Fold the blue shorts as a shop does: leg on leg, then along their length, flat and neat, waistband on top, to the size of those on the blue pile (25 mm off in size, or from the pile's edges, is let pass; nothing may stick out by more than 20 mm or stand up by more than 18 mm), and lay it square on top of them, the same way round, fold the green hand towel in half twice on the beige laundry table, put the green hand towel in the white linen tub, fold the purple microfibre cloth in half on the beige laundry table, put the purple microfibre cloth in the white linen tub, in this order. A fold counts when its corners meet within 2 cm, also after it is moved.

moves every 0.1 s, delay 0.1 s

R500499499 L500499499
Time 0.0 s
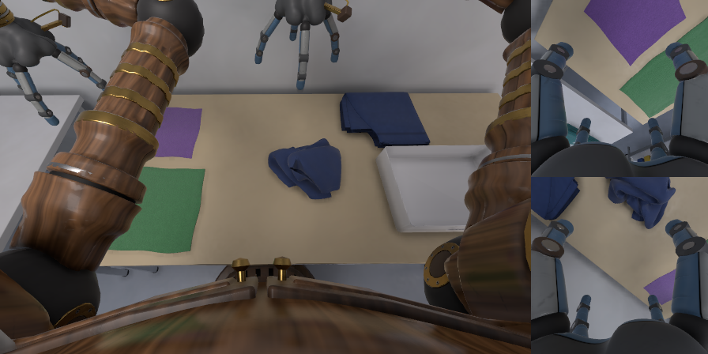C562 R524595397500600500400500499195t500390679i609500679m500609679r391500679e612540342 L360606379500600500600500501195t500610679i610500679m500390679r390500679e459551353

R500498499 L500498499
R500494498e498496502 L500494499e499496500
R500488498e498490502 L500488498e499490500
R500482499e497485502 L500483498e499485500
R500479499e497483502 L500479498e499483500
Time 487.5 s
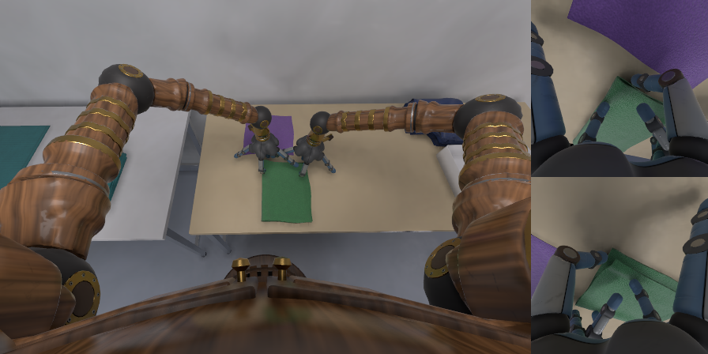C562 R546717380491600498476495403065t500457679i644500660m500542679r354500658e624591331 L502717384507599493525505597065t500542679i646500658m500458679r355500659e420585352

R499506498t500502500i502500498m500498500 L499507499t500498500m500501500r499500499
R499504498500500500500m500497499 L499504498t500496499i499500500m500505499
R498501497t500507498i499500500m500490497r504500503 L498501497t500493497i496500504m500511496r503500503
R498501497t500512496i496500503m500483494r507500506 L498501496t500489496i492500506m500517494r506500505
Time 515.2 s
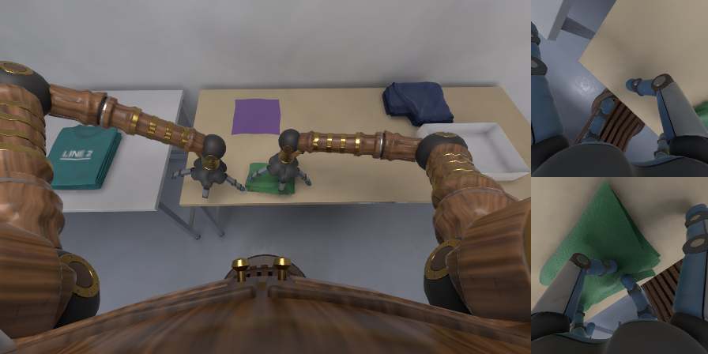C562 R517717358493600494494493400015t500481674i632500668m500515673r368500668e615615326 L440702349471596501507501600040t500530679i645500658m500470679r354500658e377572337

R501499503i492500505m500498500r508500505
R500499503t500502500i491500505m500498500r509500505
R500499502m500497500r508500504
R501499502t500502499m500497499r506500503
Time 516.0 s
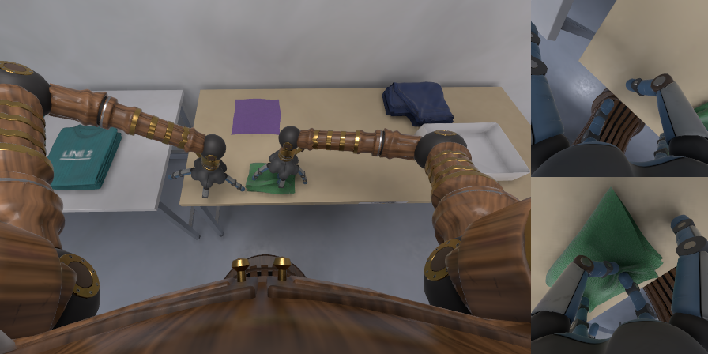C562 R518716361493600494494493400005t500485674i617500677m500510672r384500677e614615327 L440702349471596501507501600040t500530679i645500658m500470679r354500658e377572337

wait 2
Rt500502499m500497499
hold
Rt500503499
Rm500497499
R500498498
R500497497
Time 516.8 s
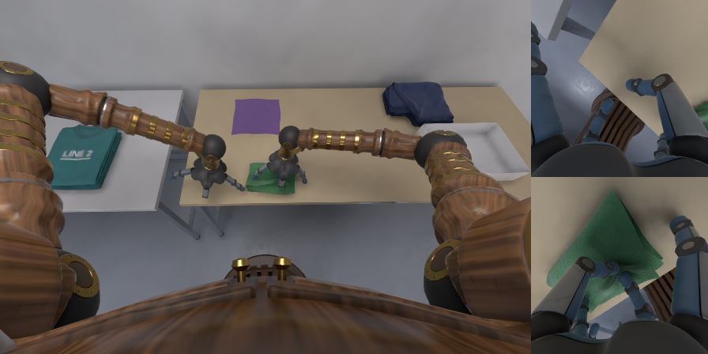C562 R518716361493600494494493400003t500486675i616500677m500509673r384500677e614614327 L440702349471596501507501600040t500530679i645500658m500470679r354500658e377572337

R501497496t500504498m500496498
R501497494
R500498494
R500500494
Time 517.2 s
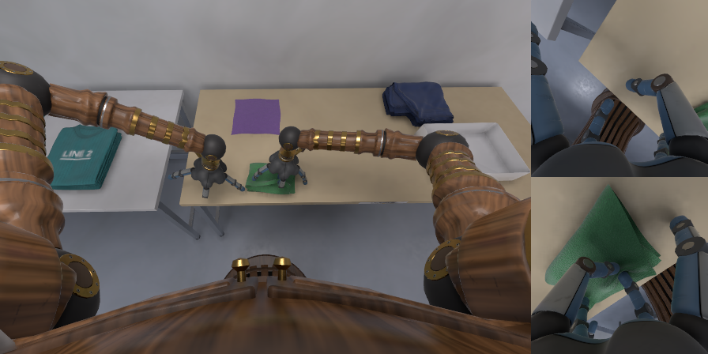C562 R518715359493600494494494400003t500487675i616500677m500509673r384500677e615614326 L440702349471596501507501600040t500530679i645500658m500470679r354500658e377572337

R499502494
R499502495
hold
R500500498
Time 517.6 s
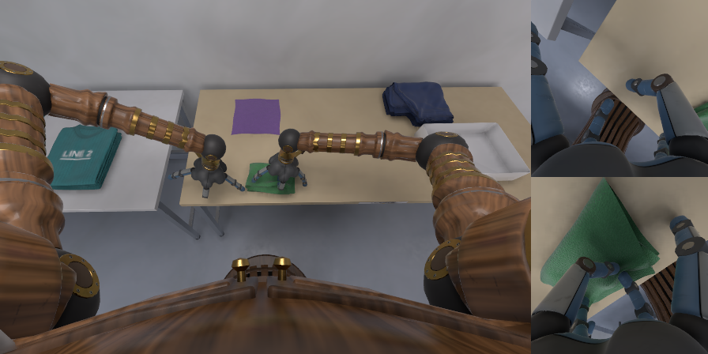C562 R517716358493600494494494400003t500487675i616500677m500509673r384500677e615615326 L440702349471596501507501600040t500530679i645500658m500470679r354500658e377572337

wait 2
R500499497
R500498495
R500498494
R500499494
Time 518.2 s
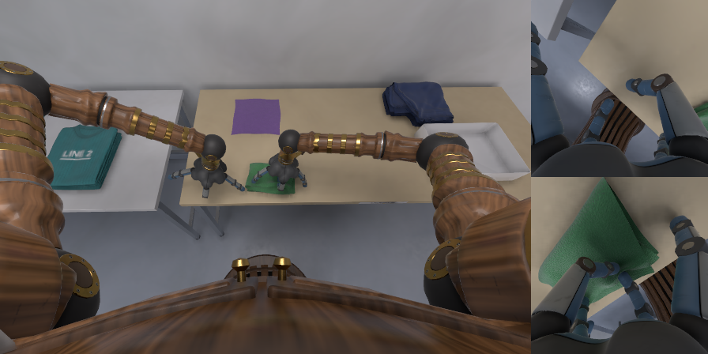C562 R517716356493600494494493400003t500487675i616500677m500509673r384500677e616615326 L440702349471596501507501600040t500530679i645500658m500470679r354500658e377572337

R500500494
R500500495
R501500496
R501500498
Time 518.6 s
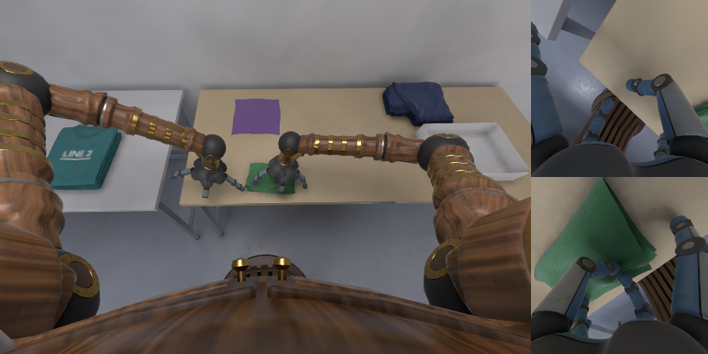C562 R517716354493600494494494400003t500487675i616500677m500509673r384500677e616615325 L440702349471596501507501600040t500530679i645500658m500470679r354500658e377572337

hold
hold
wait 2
R500499497t500506497i502500499m500492496r499500499
R500499495t500514491i503500498m500481487r497500498
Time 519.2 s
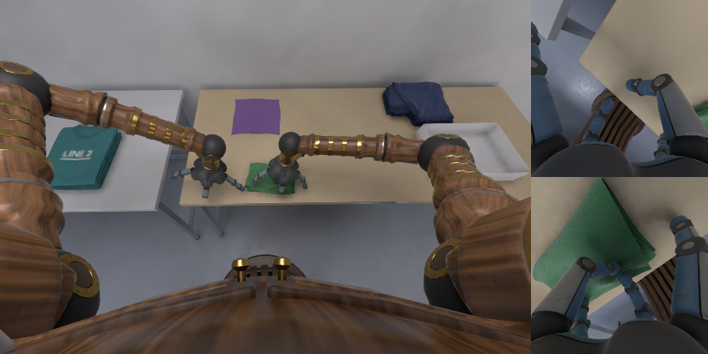C562 R517716354493600494494493400003t500487675i616500677m500509673r384500677e616616325 L440702349471596501507501600040t500530679i645500658m500470679r354500658e377572337

R500499494t500511493i501500499m500485490r499500499
R500499493t500509495m500488493
R500498493t500504497i507500497m500495496r493500497
R500497493t500497501i520500489m500505502r481500489
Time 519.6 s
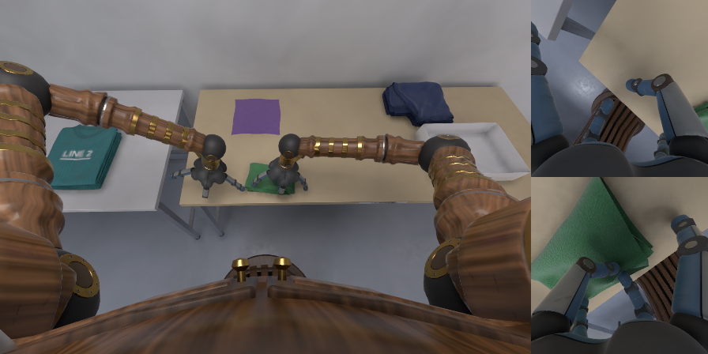C562 R517716352493600494494494400002t500487675i617500676m500509673r383500676e617616324 L440702349471596501507501600040t500530679i645500658m500470679r354500658e377572337

R500495492t500487503m500518505r477500486
R499493493500501500500t500491504i515500489m500514506r481500487
R498490495500503500500t500489503i509500493m500514504r488500491
R498488496501506499500t500496501i509500492m500505502
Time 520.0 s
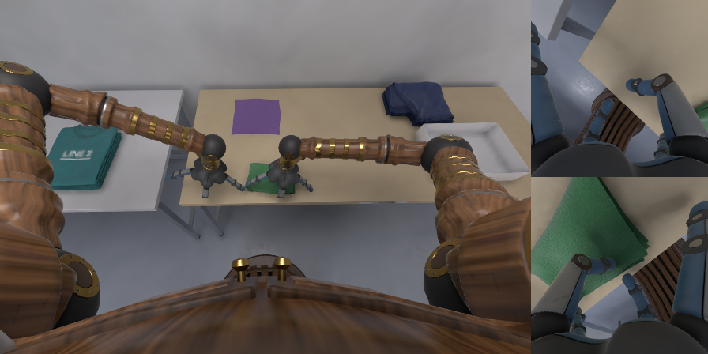C562 R517713349493600494492494401026t500476679i638500664m500523678r358500661e618616324 L440702349471596501507501600040t500530679i645500658m500470679r354500658e377572337

R498487497501508499500t500493500m500508500
R497488498501509499500t500493500m500508500
R499491499501510499500i505500496
R500494499500510499500t500497500i505500496
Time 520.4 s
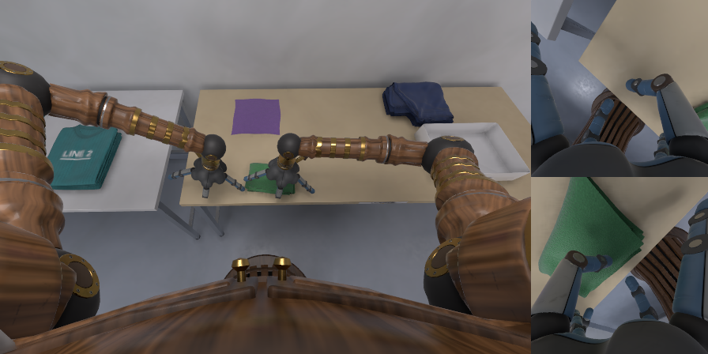C562 R516708349494600497480495402044t500468679i642500661m500532679r355500658e618616323 L440702349471596501507501600040t500530679i645500658m500470679r354500658e377572337

R502495500500511499500i503500497m500501500
R503496500500512499500m500501500
R503496501500513499500i501500499
R503497501500514499500i504500497
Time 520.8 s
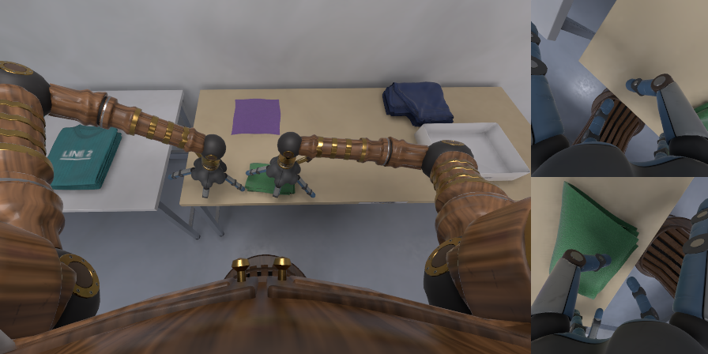C562 R517706349494600498462496407048t500466679i643500660m500534679r355500658e619618321 L440702349472596501507501600040t500530679i645500658m500470679r354500658e377572337

R504497501501514499500
R504497502501514499500i501500498
R505497502500514499500
R505498502500514500500t500499500
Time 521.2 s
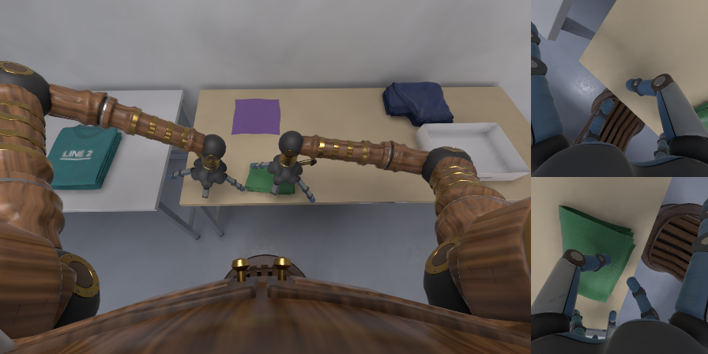C562 R518705350495600499443497418049t500466679i645500657m500534679r355500658e619621318 L440702349472596501507501600040t500530679i645500658m500470679r354500658e377572337

R504499502500515500500i501500500
R504499502500515499500i500500501
R504499502500514499500i500500501
R504500501500514499500
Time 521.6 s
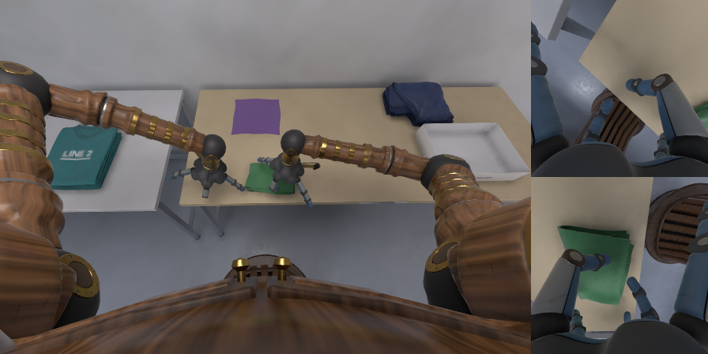C562 R520705352496600500426497433049t500465679i647500657m500534679r355500658e620624315 L440702349471596501507501600040t500530679i645500658m500470679r354500658e377572337

R503500501500515499500
R503500501500514499500i501500499
R503500501500514499500
R503500502499514499500
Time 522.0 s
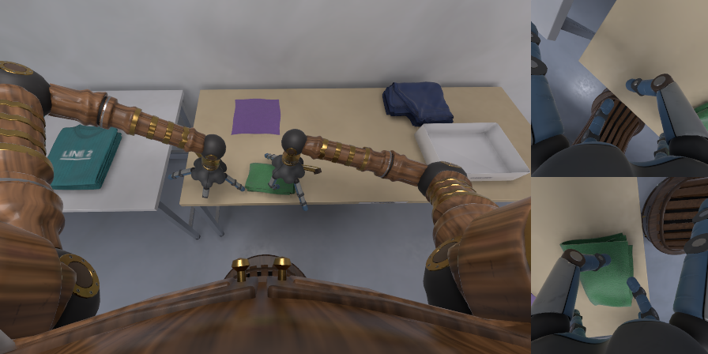C562 R522705352497600500413498451049t500465679i645500659m500534679r355500658e619628312 L440702349471596501507501600040t500530679i645500658m500470679r354500658e377572337

R503500501499513499500
R503501501500512499500
R503501501500511499500
R503501501500511499500
